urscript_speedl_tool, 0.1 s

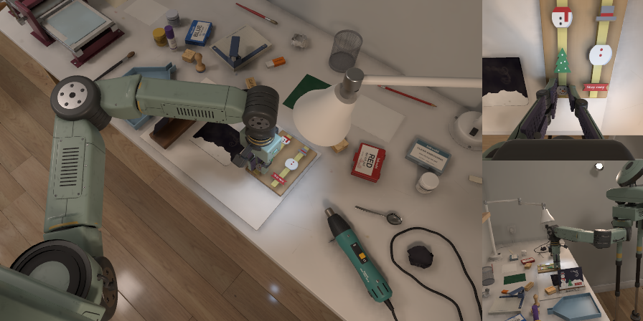R 15 833 428, 0 100 0, 75 0 -66, 19. Base. Camera 1635, -4 88 47, 100 4 0

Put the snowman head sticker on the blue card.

speedl(in_tool([0.000, -0.001, -0.014, 0.00, 0.00, 0.00]), a=5)
rq_move(235)
set_base([0.000, 0.000, 0.00])
